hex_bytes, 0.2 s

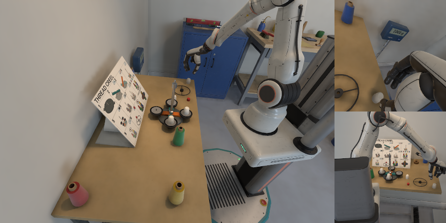R 213 547 1076, 1 100 -1, -67 1 75, 37, tips 22 37 176, 34 96 178, 9 96 178, -14 57 94, -30 55 85. Base. Camera 666, 5 66 75, 100 -8 0

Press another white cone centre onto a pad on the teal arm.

72C87395F80580B794BA9800800800800800800800800800800800800800800800800800800
